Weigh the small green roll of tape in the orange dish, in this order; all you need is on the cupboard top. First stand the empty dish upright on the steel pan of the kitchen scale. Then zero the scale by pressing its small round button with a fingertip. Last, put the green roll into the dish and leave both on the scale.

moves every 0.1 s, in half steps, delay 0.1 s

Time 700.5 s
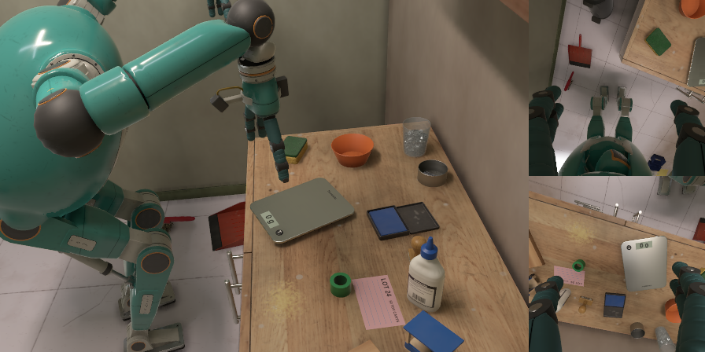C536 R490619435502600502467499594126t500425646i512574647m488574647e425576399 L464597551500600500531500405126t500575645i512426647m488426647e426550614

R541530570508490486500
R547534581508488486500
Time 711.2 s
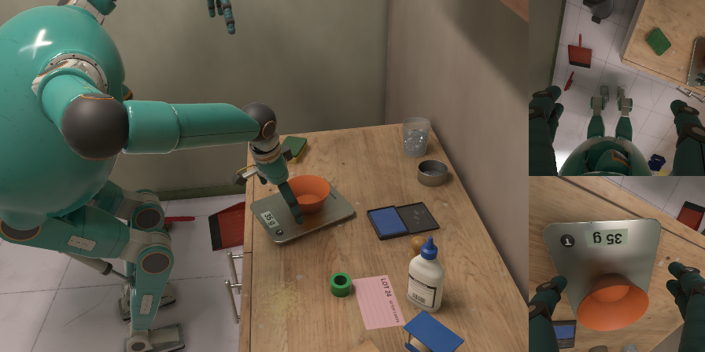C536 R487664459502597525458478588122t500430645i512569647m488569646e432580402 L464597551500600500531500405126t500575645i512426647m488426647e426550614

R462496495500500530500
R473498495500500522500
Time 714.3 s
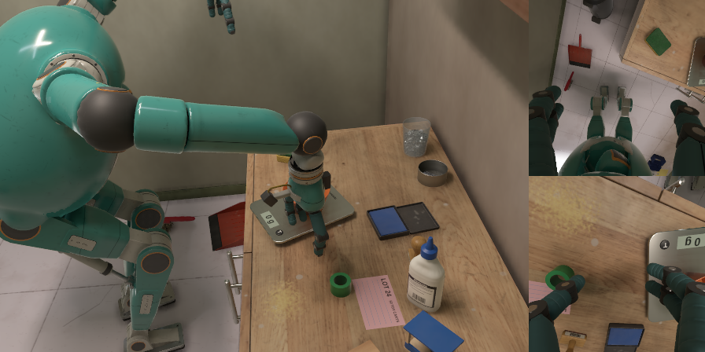C536 R506662421497600507464492593072t500454646i512543647m488543646e438579406 L464597551500600500531500405126t500575645i512426647m488426647e426550614

R547514425490502495500t500500499i500499500m500499500
R544510435492502495500t500501500i500501500m500502500
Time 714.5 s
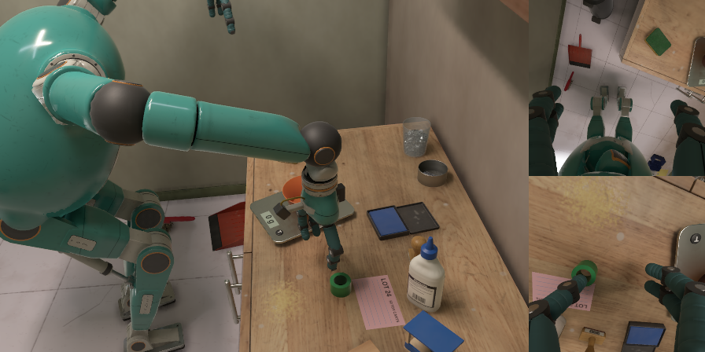C536 R511663413498600503464496593067t500456646i512541647m488541646e442578409 L464597551500600500531500405126t500575645i512426647m488426647e426550614

R531508452492502496500
R519504471i500502500m500502500
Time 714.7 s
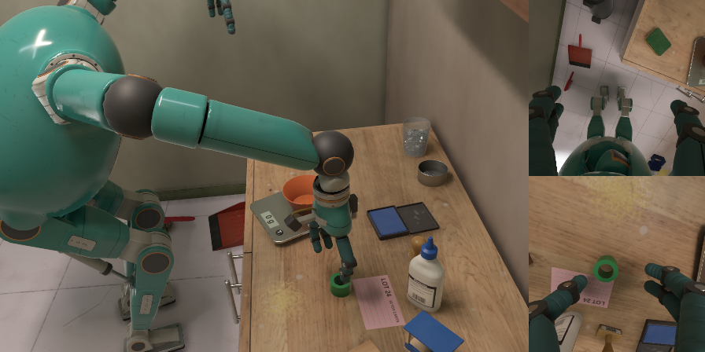C536 R515664407500600501465499594070t500455646i512542647m488543646e446579412 L464597551500600500531500405126t500575645i512426647m488426647e426550614

R510502488
hold
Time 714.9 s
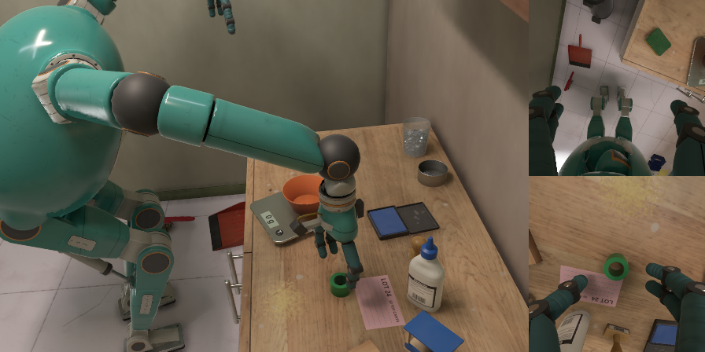C536 R516664406500600500465500594070t500456646i512543647m488543646e447579413 L464597551500600500531500405126t500575645i512426647m488426647e426550614

hold
hold
R500508500t500505500i500495500m500495500
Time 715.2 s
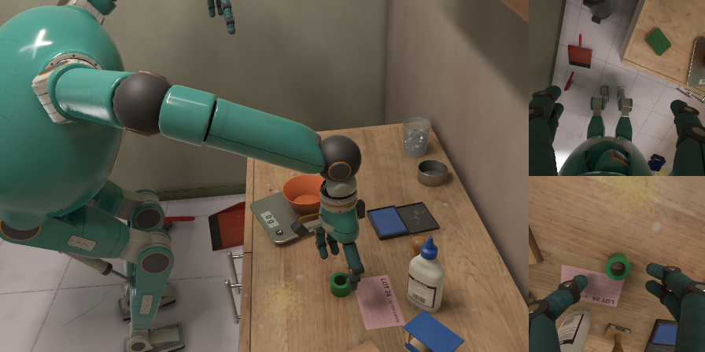C536 R516664406500600500465500594070t500456646i512543647m488543646e447579413 L464597551500600500531500405126t500575645i512426647m488426647e426550614

R498520501
R498534501t500505500i500495500m500495500
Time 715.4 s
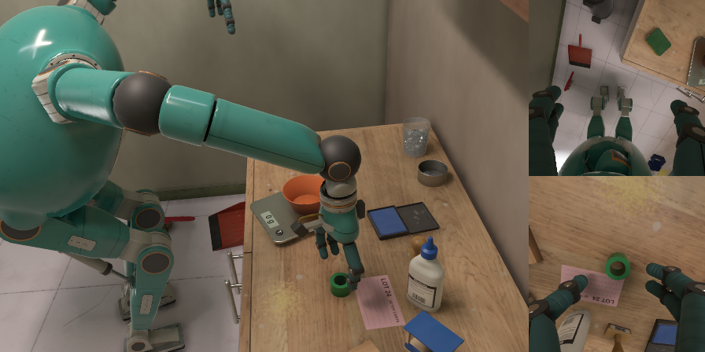C536 R516666406500600500465500594066t500458646i512541647m488541646e448579414 L464597551500600500531500405126t500575645i512426647m488426647e426550614

R499540503t500505500i500495500m500495500
R501534502t500501500i500499500m500499500
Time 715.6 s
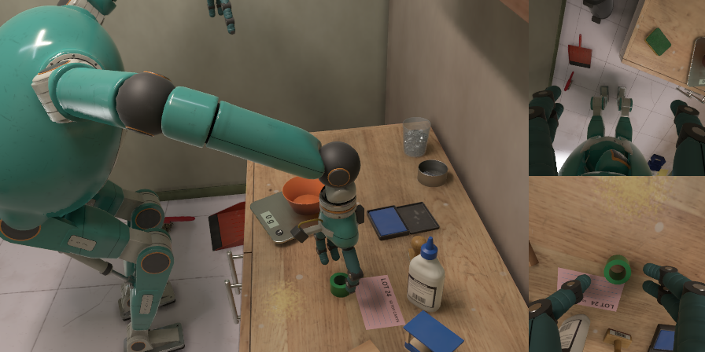C536 R516670406500600500465500594061t500461646i512538647m488538646e449580415 L464597551500600500531500405126t500575645i512426647m488426647e426550614

R500524500t500505499i500496499m500496500e513504512
R500512500t500502500i500499500m500499500e507500508
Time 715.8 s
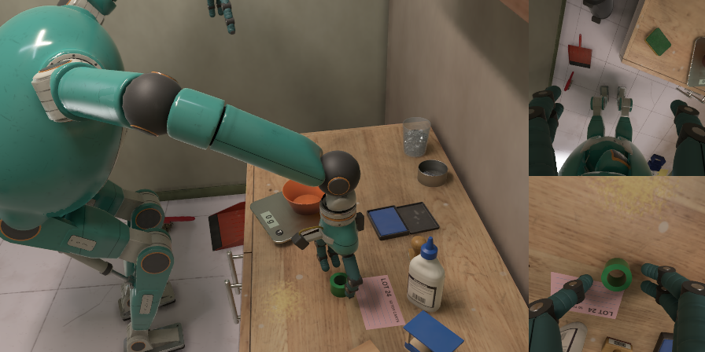C536 R516674406500600500465500594057t500463646i512536647m488537646e451581416 L464597551500600500531500405126t500575645i512426647m488426647e426550614

Rt500505500i500496500m500496500e503498503
Rt500501500i500499500m500499500
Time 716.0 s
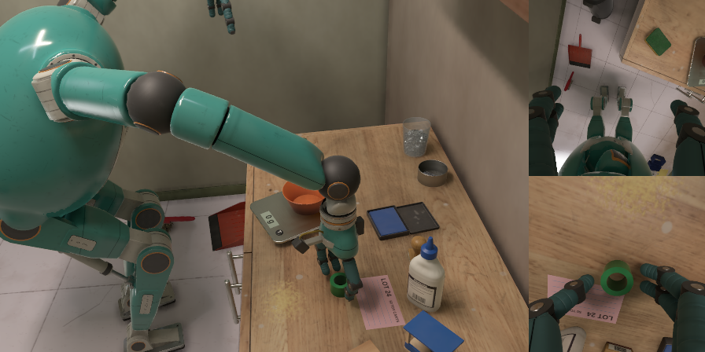C536 R516674406500600500465500594054t500464645i512535646m488535646e451581417 L464597551500600500531500405126t500575645i512426647m488426647e426550614

hold
Rt500504500i500496500m500496500
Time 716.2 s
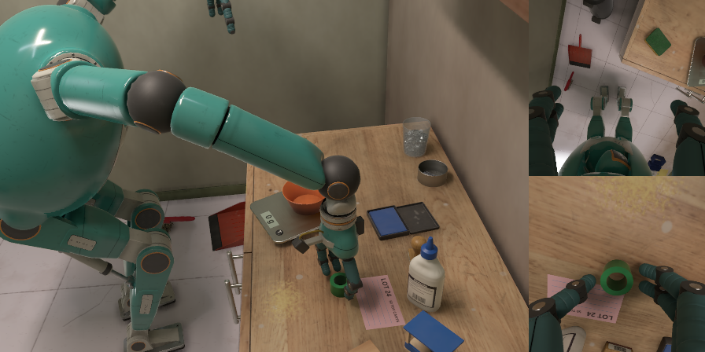C536 R516674406500600500465500594051t500466645i512534646m488534646e451580417 L464597551500600500531500405126t500575645i512426647m488426647e426550615

Rt500505500i500495500m500495500
Rt500505500m500495500
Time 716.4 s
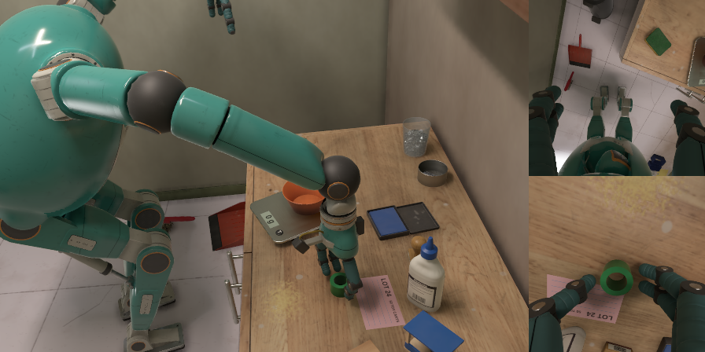C536 R516674406500600500465500594048t500467646i512532646m488533647e451580417 L464597551500600500531500405126t500575645i512426647m488426647e426550615

Rt500505500i500495500m500495500
Rt500505500i500495500m500495500
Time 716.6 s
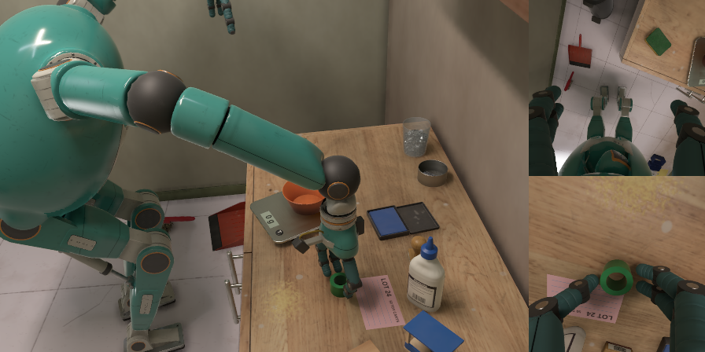C536 R516674406500600500465500594041t500471646i512529647m488529647e451580417 L464597551500600500531500405126t500575645i512426647m488426647e426550615

Rt500505500i500495500m500495500
Rt500505500i500495500m500495500
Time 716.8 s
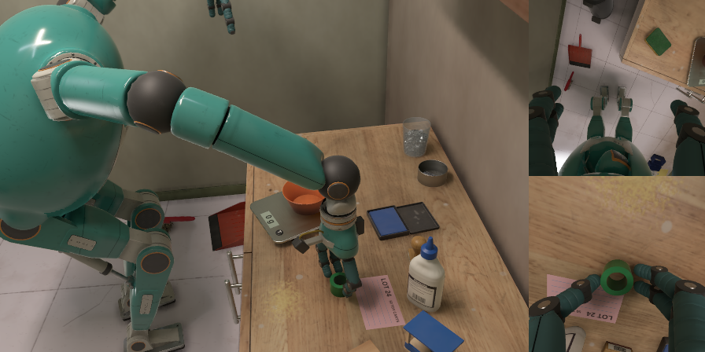C536 R516674406500600500465500594036t500474646i512527646m488527647e451580417 L464597551500600500531500405126t500575645i512426647m488426647e426550615

Rt500505500i500495500m500495500
Rt500501500i500499500m500499500
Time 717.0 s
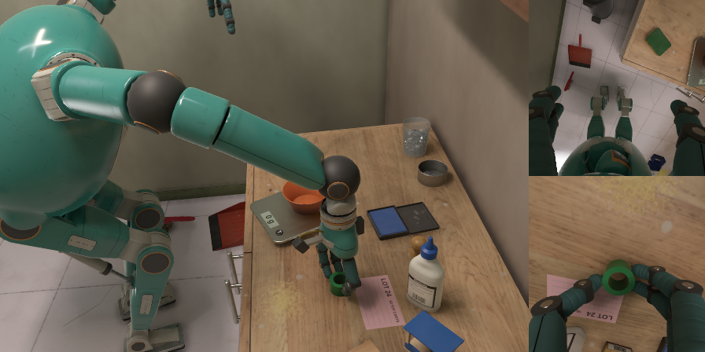C536 R516674406500600500465500594032t500475646i512525647m488524647e451580417 L464597551500600500531500405126t500575645i512426647m488426647e426550615

Rt500504498i500497499m500498499
Rt500508497i500495498m500495498
Rt500510497i500493498m500494498
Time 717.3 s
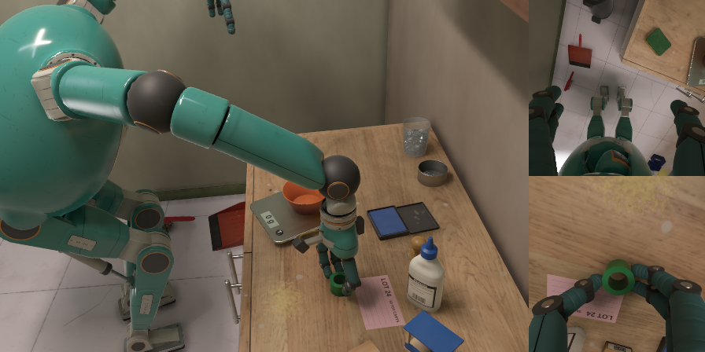C536 R516674406500600500465500594032t500476645i512525647m488524646e451580417 L464597551500600500531500405126t500575645i512426647m488426647e426550615

R500498500
R500490500m500494499
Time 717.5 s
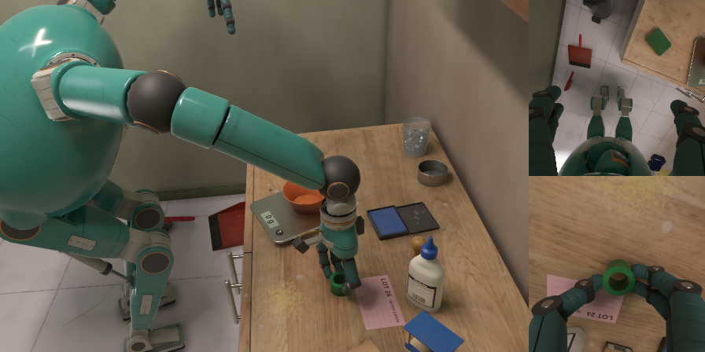C536 R516674406500600500465500594031t500476645i512525646m488524646e451580417 L464597551500600500531500405126t500575645i512426647m488426647e426550615

R500476500
R501454502i500493498
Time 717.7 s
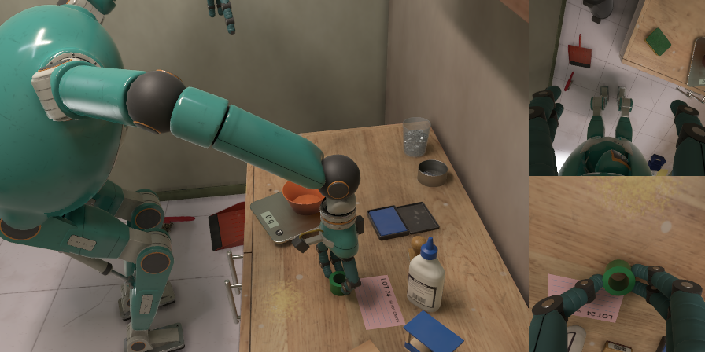C536 R516672406500600500465500594031t500477645i512525646m488524646e450580416 L464597551500600500531500405126t500575645i512426647m488426647e426550615

R498436505
R495428521
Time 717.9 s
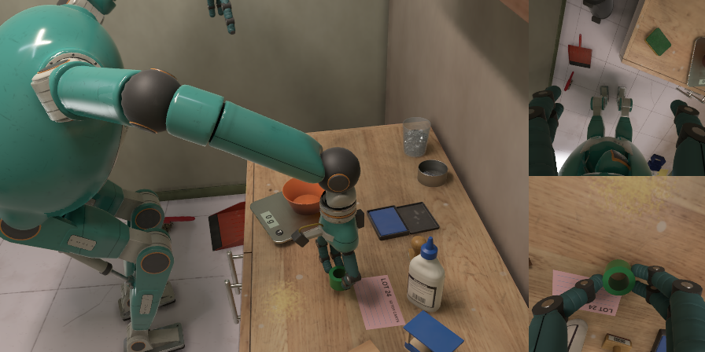C536 R516665407500600500465500594031t500477645i512525646m488524647e447578414 L464597551500600500531500405126t500575645i512426647m488426647e426550615

R492430541
R488450566
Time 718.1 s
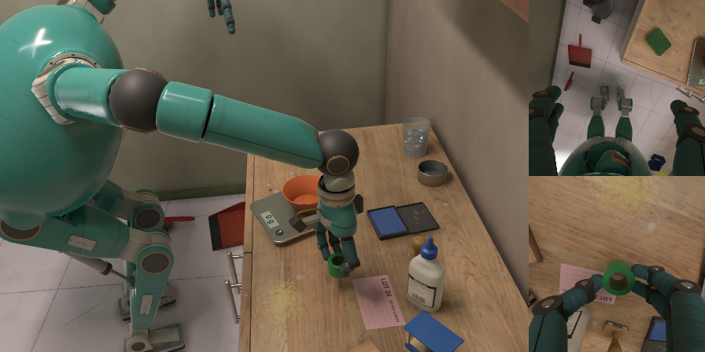C536 R515659409500600500465500594031t500476645i512525646m488524647e444576411 L464597551500600500531500405126t500575645i512426647m488426647e426550615

R485472585
R483488596
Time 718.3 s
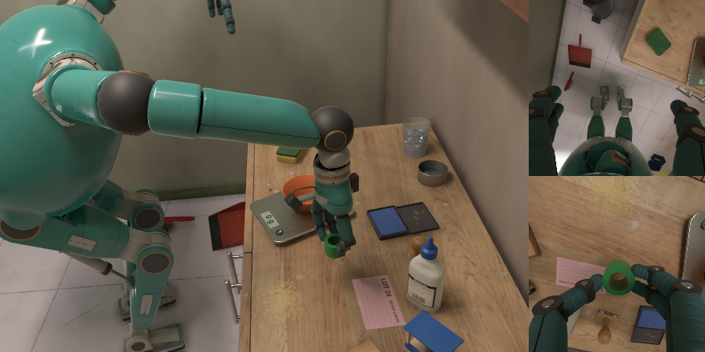C536 R513654420500600500465500594031t500476645i512525646m488524647e442576409 L464597551500600500531500405126t500575645i512426647m488426647e426550615

R482496601
R480500601
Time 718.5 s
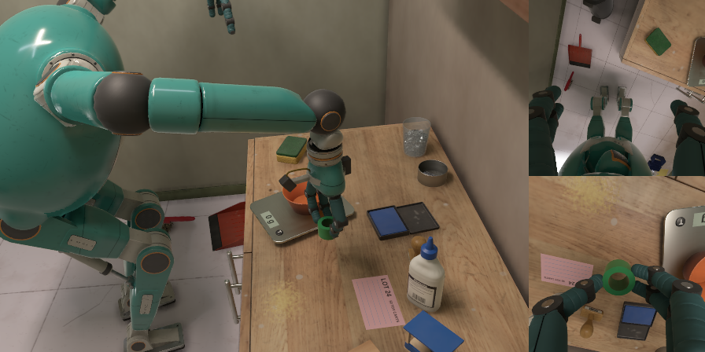C536 R512653428500600500465500594031t500477645i512525646m488524647e442575410 L464597551500600500531500405126t500575645i512426647m488426647e426550615

R480500601e515492518
R481502603e522492524
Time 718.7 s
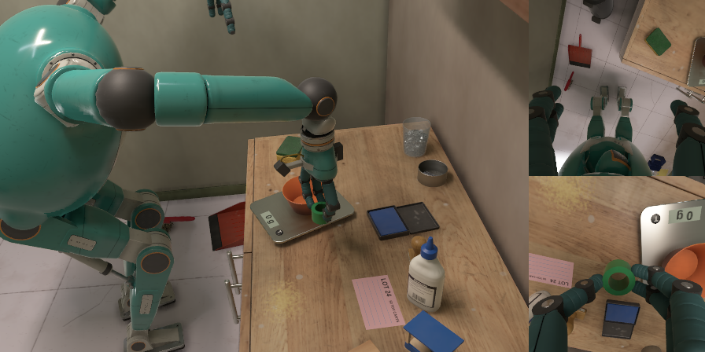C536 R509653439500600500465500594031t500477645i512525646m488524647e444574412 L464597551500600500531500405126t500575645i512426647m488426647e426550614

R481502599e524486530
R483506585
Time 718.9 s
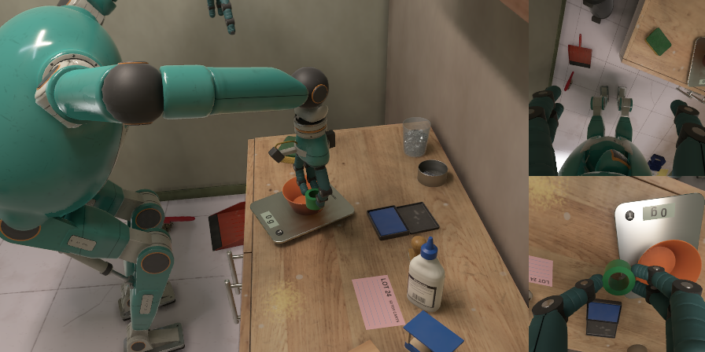C536 R507653450500600499465501594031t500477645i512525646m488524647e447573415 L464597551500600500531500405126t500575645i512426647m488426647e426550614

R486512571
R490516548
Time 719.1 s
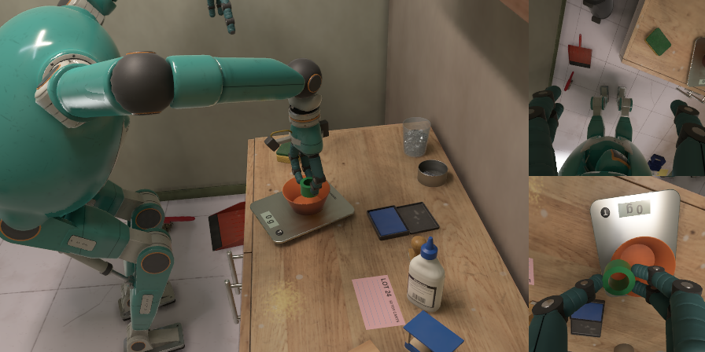C536 R505654461500600499465501594031t500477645i512525646m488524647e450571419 L464597551500600500531500405126t500575645i512426647m488426647e426550614

R495516526
hold
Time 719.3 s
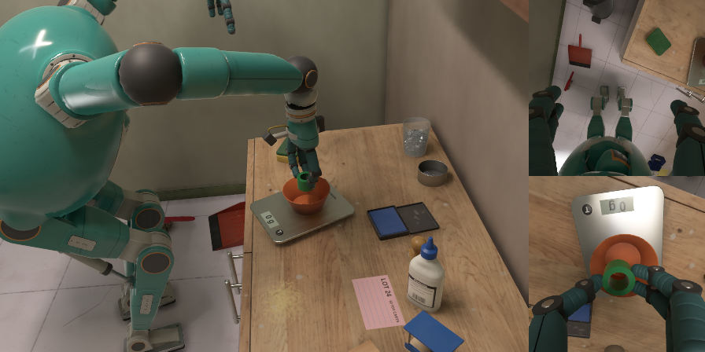C536 R505656464500600500465500594031t500477645i512525646m488524647e451570421 L464597551500600500531500405126t500575645i512426647m488426647e426550614

R499502503
R500500500
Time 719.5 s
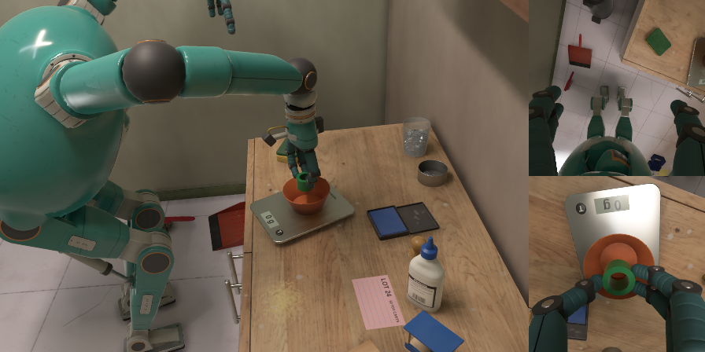C536 R504656464500600500465500594031t500477645i512525646m488524647e451570421 L464597551500600500531500405126t500575645i512426647m488426647e426550614

hold
hold
hold
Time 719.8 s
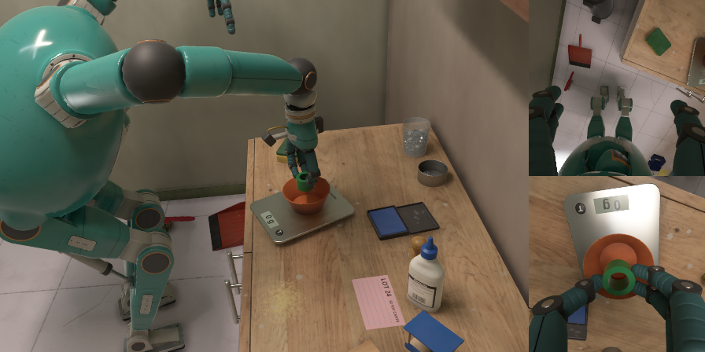C536 R505657464500600500465500594031t500477645i512525646m488524647e451570421 L464597551500600500531500405126t500575645i512426647m488426647e426550614

R502510499
R502524499
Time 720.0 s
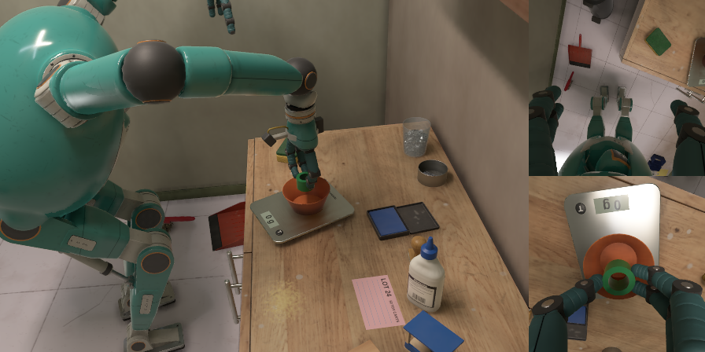C536 R505657464500600500465500594031t500477645i512525646m488524647e451570421 L464597551500600500531500405126t500575645i512426647m488426647e426550614

R502538499
R502544499
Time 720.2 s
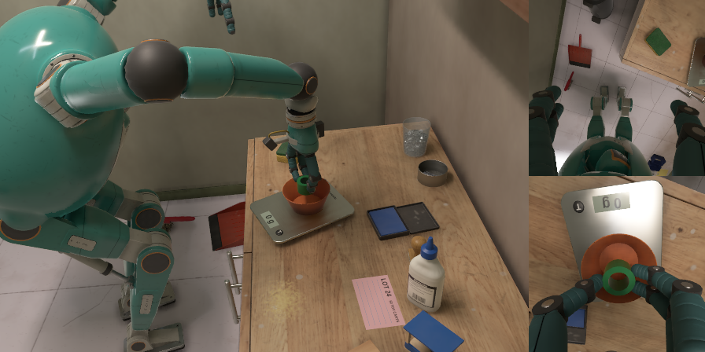C536 R505661464500600500465500594031t500477645i512525646m488524647e453571423 L464597551500600500531500405126t500575645i512426647m488426647e426550614

R500538500
R500528500
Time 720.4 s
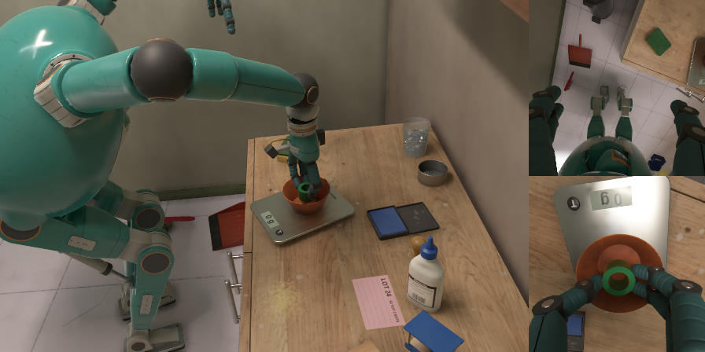C536 R505666464499600500465500594031t500477645i512525646m488524647e454571424 L464597551500600500531500405126t500575645i512426647m488426647e426550614

R500522500
R500516500
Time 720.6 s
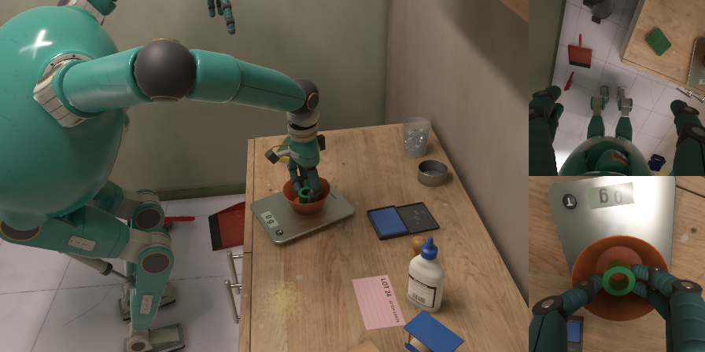C536 R505669464500600500465500594031t500477645i512525646m488524647e455572425 L464597551500600500531500405126t500575645i512426647m488426647e426550614

R499508498
R500502500
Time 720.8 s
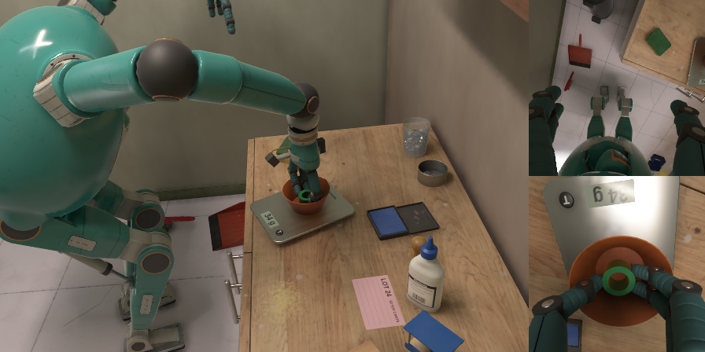C536 R505669464500600500465500594031t500476645i512525646m488524647e455572425 L464597551500600500531500405126t500575645i512426647m488426647e426550614

R500502500
hold
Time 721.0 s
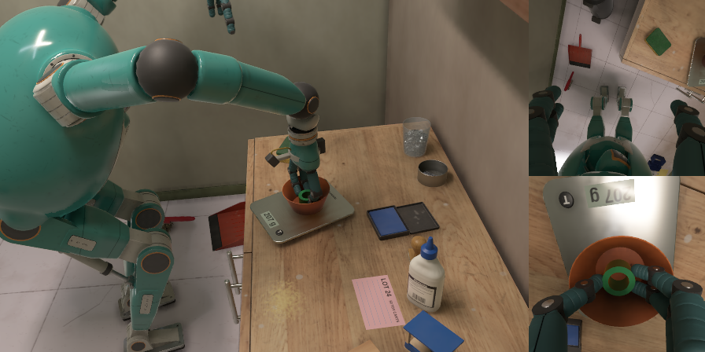C536 R505669464500600500465500594031t500476645i512525646m488524647e455572425 L464597551500600500531500405126t500575645i512426647m488426647e426550614

Rt500506499i500495499m500495499
Rt500502500i500498500m500498500
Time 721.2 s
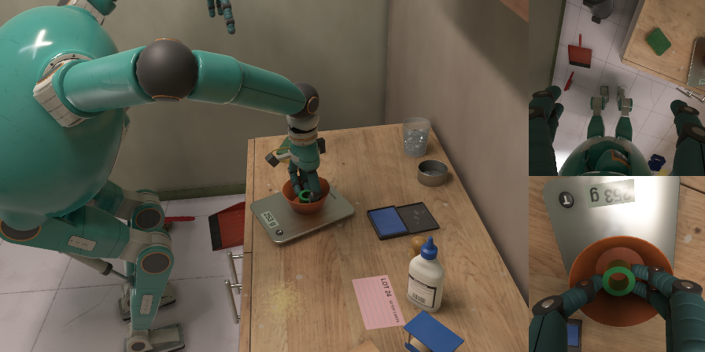C536 R505669464500600500465500594031t500476645i512525646m488524647e455572425 L464597551500600500531500405126t500575645i512426647m488426647e426550614

Rt500499500i500501500m500501500
Rt500498500i500502500m500502500
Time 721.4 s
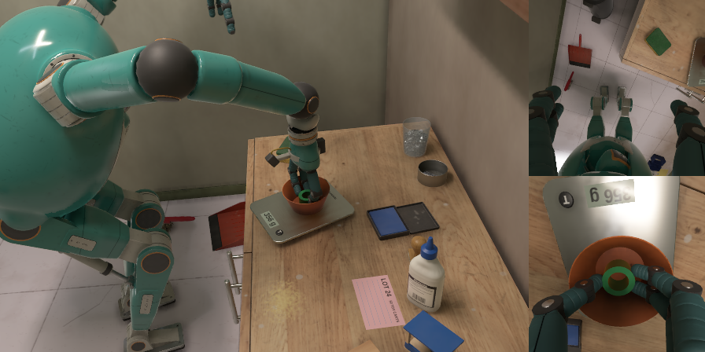C536 R505669464500600500465500594032t500476646i512525646m488524647e455572425 L464597551500600500531500405126t500575645i512426647m488426647e426550614

Rt500497500i500503500m500503500
hold
